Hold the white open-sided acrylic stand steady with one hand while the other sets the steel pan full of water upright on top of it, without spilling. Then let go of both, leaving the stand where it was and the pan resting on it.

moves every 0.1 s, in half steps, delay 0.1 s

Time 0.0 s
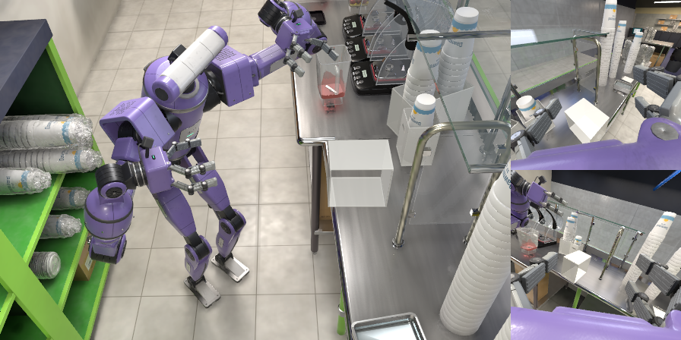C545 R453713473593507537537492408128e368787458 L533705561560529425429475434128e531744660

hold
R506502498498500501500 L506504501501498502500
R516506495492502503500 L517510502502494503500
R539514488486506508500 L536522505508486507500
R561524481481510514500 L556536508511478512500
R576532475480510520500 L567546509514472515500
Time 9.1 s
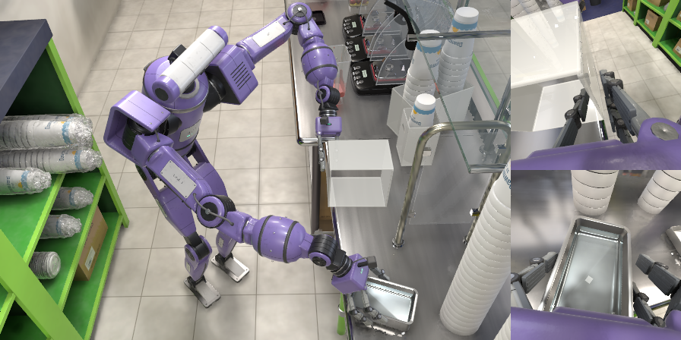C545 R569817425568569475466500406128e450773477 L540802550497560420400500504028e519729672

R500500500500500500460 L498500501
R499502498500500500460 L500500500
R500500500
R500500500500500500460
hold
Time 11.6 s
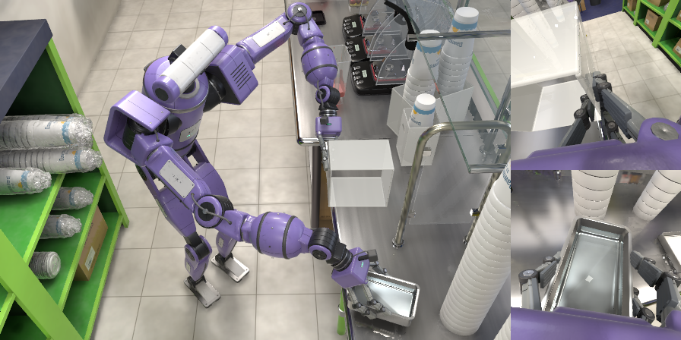C545 R568809425568569475466500406107e449771475 L540802550497560420400500504005e519729672

R496486515500498500500
R495476526500494500500
R492468539500492500500e480518490
R487460552500492500500e476522488
R485452564500490500500e472516483
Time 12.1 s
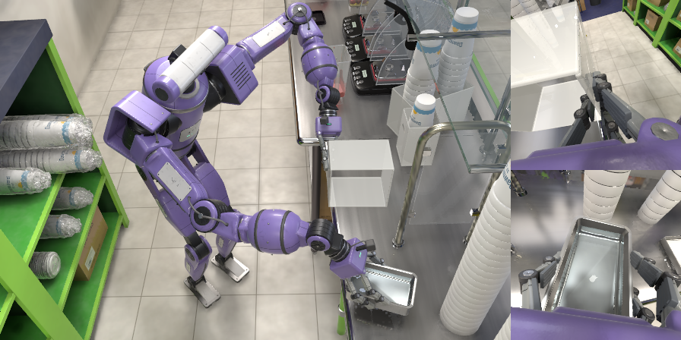C545 R567803434569569478470500405107e445775473 L540802550497560420400500504005e519729672

R484444575502488499500e475508484
R483442583502488499500e482504486
R484438585500488500500
R483442588500490500500
R486438588502490499500
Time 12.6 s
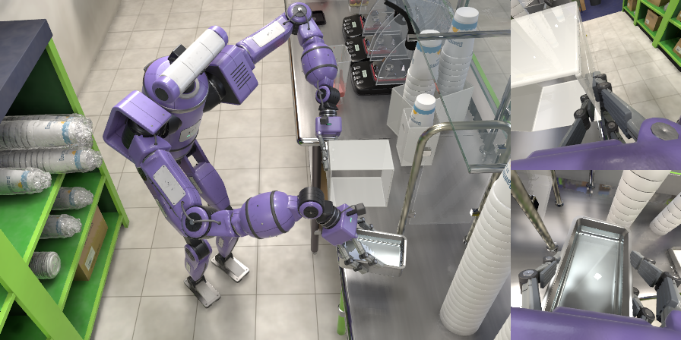C545 R562787456571569485479499402107e440776469 L540802550497560420400500504005e519729672

R486442588500490500500
R490444590500490500500
R493446593500492500500
R498448594502492499500
R502452596502494499500
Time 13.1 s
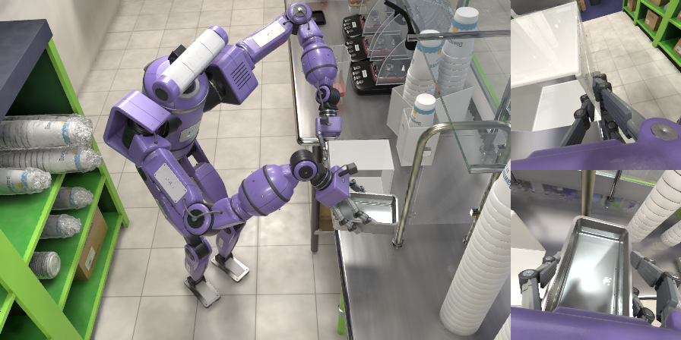C545 R560774478572569490486499401107e442773470 L540802550497560420400500504005e519729672

R506456598500494500500
R511456597500494500500
R512462599500494500500
R510470600500496500500e544486542
R510478600500496500500
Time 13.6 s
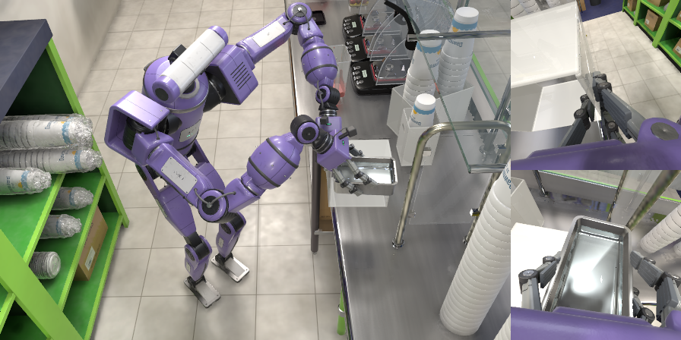C545 R562764508572569494492500400107e455767480 L540802550497560420400500504005e519729672

R512482602502494499500
R508488594
R505494584499496498500
R505504569499496498500
R503510553
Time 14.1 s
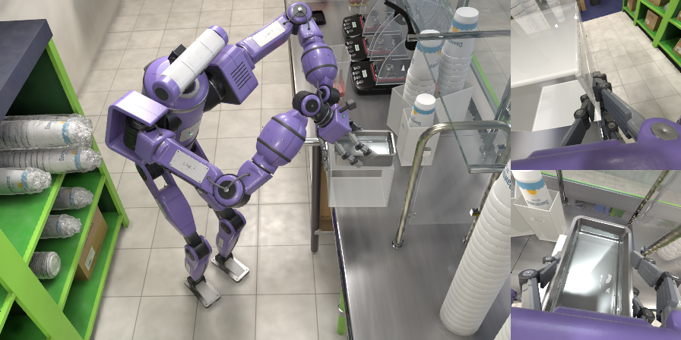C545 R565762531573569496495499400107e463765489 L540802550497560420400500504005e519729672

R501518534
R498524521501498502500
R497522510
R498512501
R498508501
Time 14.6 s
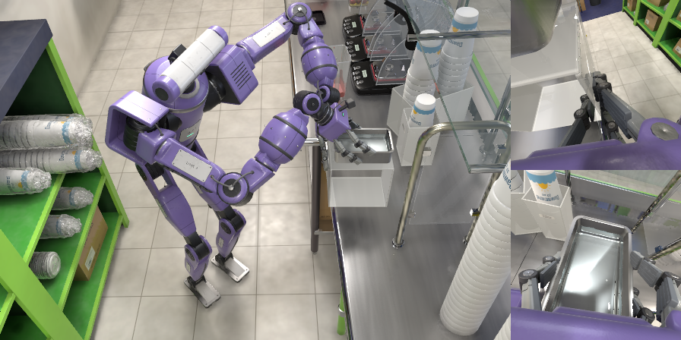C545 R565768538572569497496500400107e465767493 L540802550497560420400500504005e519729672

R498506501
hold
R499500498500500500500
hold
hold
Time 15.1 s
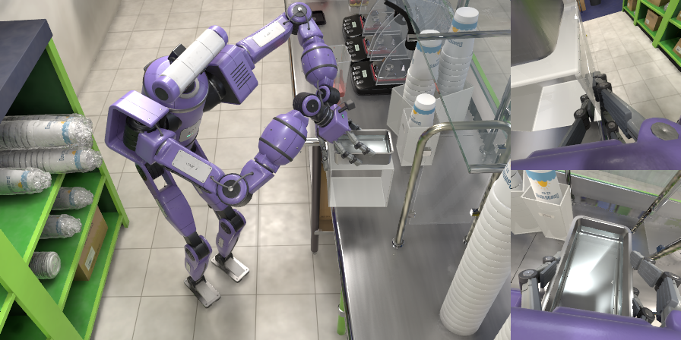C545 R565769538573569497496500400107e464768493 L540802550497560420400500504005e519729672

R500502500500500500520
hold
hold
hold
hold
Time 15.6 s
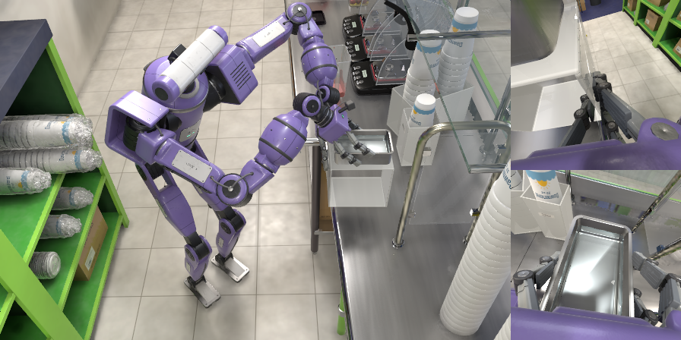C545 R565769538573569497496500400120e464769493 L540802550497560420400500504005e519729672

hold
R500492500 L500500500500500500540
R500478500 L500500500500500500540
R500456500 L500500500500500500540
R500434500 L500500500500500500540
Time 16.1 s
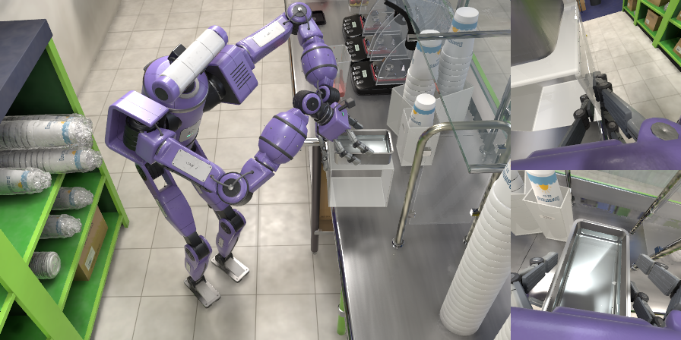C545 R565766538573569497496500400128e465767493 L540803550497560420400500504011e519729672

R498420494498502501500 L500498500500500500538
R497418482496504501500e514444505
R498430477496504501500e508456504 L500498507
R498452481496502501500e503466500 L502496519
R500472487497502500500 L502490539
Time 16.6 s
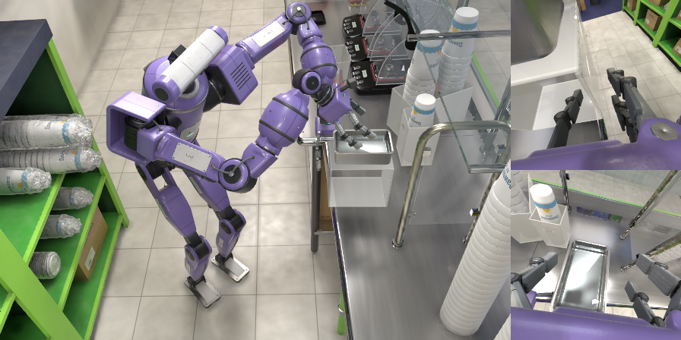C545 R565746534572569494494498400128e468754494 L540802551497560420400500504056e518729672

R500490493497502500500 L501484562
L500476580
L499470588
L498468587
L497466580
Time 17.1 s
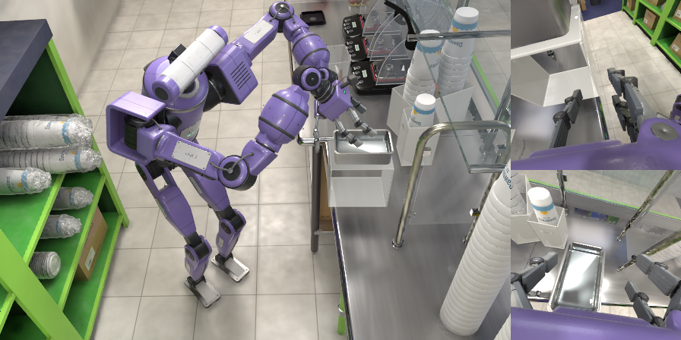C545 R565744533572569492493496400128e468751494 L540795573497560420400500503056e498737692

L498470564
L499478541
L498488521
L500496507
hold
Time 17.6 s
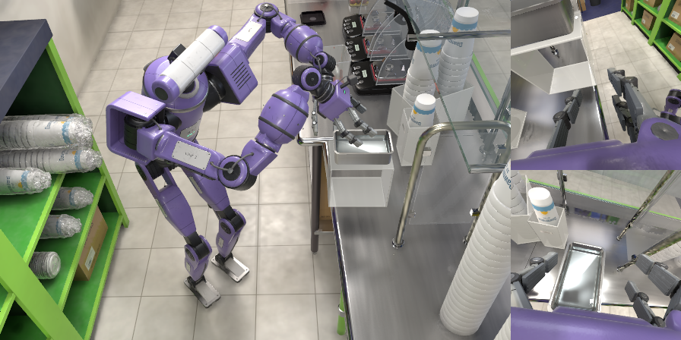C545 R565744533572569492493496400128e468751494 L539790584497560420400500504056e488740697

hold
hold
L500500500
R500500500
hold
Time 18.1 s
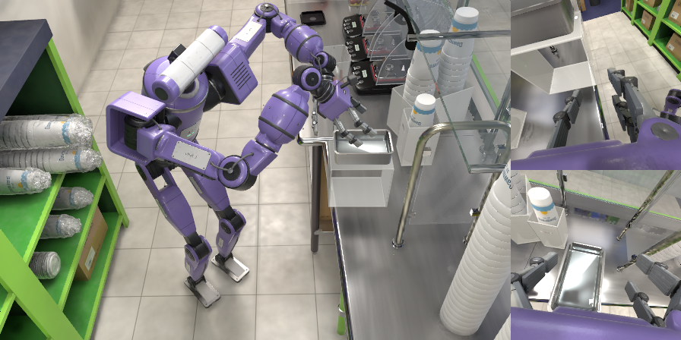C545 R565744533572569492493496400128e468751494 L540790584497560420400500504056e488740697

hold
hold
hold
hold
hold
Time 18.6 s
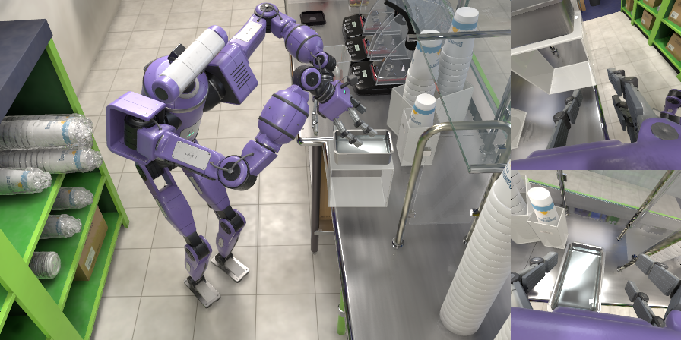C545 R565744533572569492493496400128e468751494 L540790584497560420400500504056e488740697

hold
hold
hold
hold
hold
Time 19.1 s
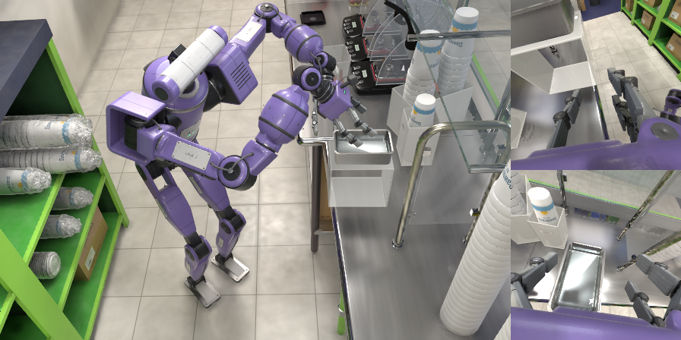C545 R565744533572569492493496400128e468751494 L540790584497560420400500504056e488740697

done
